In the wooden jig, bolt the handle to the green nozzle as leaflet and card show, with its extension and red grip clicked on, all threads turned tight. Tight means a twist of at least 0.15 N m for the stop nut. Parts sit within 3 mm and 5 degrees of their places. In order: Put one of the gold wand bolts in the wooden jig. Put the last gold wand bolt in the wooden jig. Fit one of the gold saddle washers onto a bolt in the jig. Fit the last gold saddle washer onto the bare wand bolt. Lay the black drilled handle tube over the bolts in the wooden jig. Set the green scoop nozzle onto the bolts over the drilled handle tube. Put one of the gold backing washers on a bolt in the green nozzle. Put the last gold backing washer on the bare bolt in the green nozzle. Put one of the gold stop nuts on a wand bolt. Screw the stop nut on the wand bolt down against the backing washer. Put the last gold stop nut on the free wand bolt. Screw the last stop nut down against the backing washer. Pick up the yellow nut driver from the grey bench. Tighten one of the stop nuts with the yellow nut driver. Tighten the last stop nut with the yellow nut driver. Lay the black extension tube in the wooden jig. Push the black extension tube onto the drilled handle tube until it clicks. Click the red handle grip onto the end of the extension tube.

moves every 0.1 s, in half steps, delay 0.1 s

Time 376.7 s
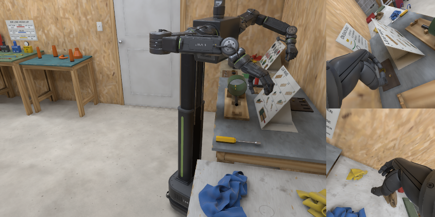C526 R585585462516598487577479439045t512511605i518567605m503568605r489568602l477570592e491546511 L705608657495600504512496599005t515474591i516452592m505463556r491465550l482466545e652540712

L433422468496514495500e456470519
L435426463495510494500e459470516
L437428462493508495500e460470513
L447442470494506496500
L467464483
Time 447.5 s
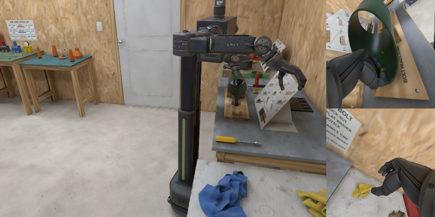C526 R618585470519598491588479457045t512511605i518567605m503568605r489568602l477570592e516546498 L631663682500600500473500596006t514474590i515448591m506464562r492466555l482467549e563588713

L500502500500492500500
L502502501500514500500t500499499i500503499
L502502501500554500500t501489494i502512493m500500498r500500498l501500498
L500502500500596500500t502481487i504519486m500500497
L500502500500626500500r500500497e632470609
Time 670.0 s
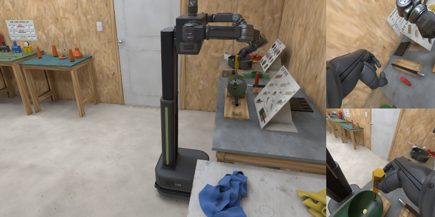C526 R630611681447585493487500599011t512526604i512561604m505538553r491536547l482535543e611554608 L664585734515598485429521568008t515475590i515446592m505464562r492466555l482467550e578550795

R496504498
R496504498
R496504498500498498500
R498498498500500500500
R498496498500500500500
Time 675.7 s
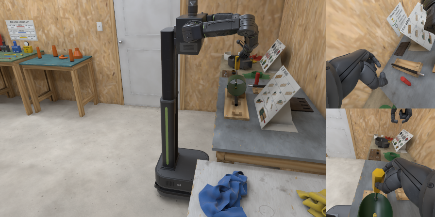C526 R629612681456585529555501584011t510526603i514562605m505538553r491536547l482535543e606541590 L664585734515598485429521568008t515475590i515446592m505464562r492466555l482467550e578550795

R498494500502492500500t512535480i509453473
R498496500500492500500
R498496498500492500500
R498496498500492500500
R496498498500490500500i511455474
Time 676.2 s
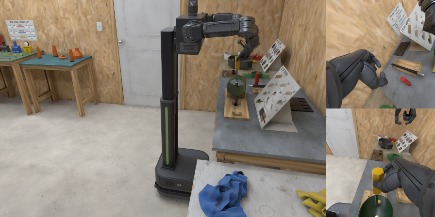C526 R630611681454585526549500587010t520527603i512561604m505538553r491536547l482535543e606543590 L664585734515598485429521568008t515475590i515446592m505464562r492466555l482467550e578550795

R496498498500490500500t498533482
R498500498500490500500
R498498498500490500500t494532483i511455474
R498498498500488500500
R498498498500488500500t493532482i511454473
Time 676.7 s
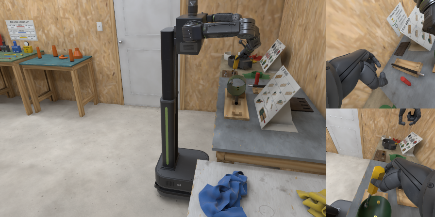C526 R630611681452585522542500591009t524528603i512561604m505538553r491536547l482535543e607545591 L664585734515598485429521568008t515475590i515446592m505464562r492466555l482467550e578550795

R498498498500490500500
R496498500500490500500
R496498500500490500500
R496498500500490498500t496533482i510453473
R498498498500490498500
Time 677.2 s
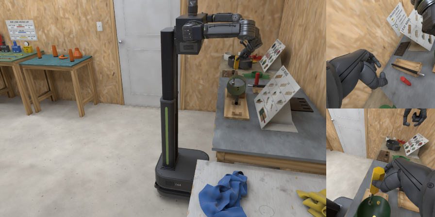C526 R629611681450585518535500594010t519527603i512561604m505538553r491536547l482535543e607547593 L664585734515598485429521568008t515475590i515446592m505464562r492466555l482467550e578550795

R498498498500490500500
R498500498500490500500
R496500498500492500500
R498498498
hold
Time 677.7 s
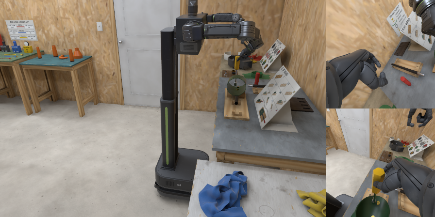C526 R630611681449585515528500596011t514526604i512561604m505538553r491536547l482535543e608549594 L664585734515598485429521568008t515475590i515446592m505464562r492466555l482467550e578550795

hold
R496498498
Rt501534481i510453471
hold
R498498498500496500500
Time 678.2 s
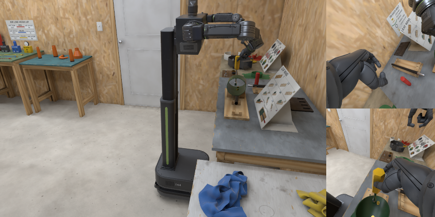C526 R630611681449585514528500596011t513526603i512561604m505538553r491536547l482535543e608549594 L664585734515598485429521568008t515475590i515446592m505464562r492466555l482467550e578550795

R498498498500494500500
R498496500500492500500
R498496500500490500500t508535481i508454472
R496496500500490500500
Rt511535482
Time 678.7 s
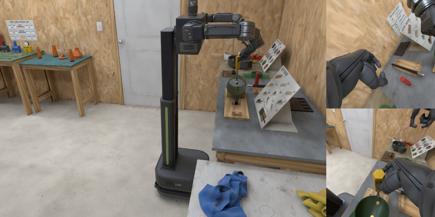C526 R630611681449585512523501597010t506526603i514560604m505538553r491536547l482535543e608549596 L664585734515598485429521568008t515475590i515446592m505464562r492466555l482467550e578550795

R496496498
hold
R498496496502504500500
R498496496502506500500t511536481i508454473
R498496496500508500500
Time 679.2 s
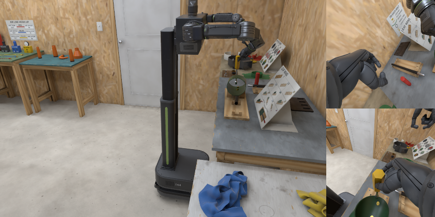C526 R630611681448585512522500598011t508525603i514560604m505538553r491536547l482535543e608550596 L664585734515598485429521568008t515475590i515446592m505464562r492466555l482467550e578550795

R496496498
R496494498500504498500
hold
R498492498500498500500
R498490498500494500500t502536480i510455474
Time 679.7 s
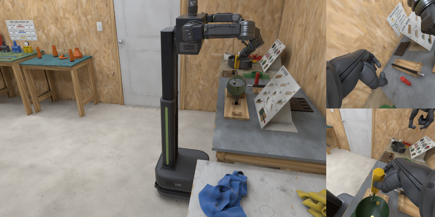C526 R630610681449585513525500597011t516525604i512560604m505538553r491536547l482535543e608548595 L664585734515598485429521568008t515475590i515446592m505464562r492466555l482467550e578550795

R498488500
R496488500
R496492498
hold
hold
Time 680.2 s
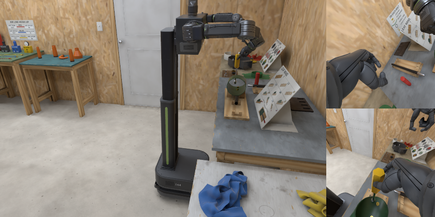C526 R630608681449585512523500597011t515525604i512560604m505538553r491536547l482535543e608548595 L664585734515598485429521568008t515475590i515446592m505464562r492466555l482467550e578550795

hold
hold
R498472500
R498444502t501536480
R500414514504500498500
R501400522508498496500
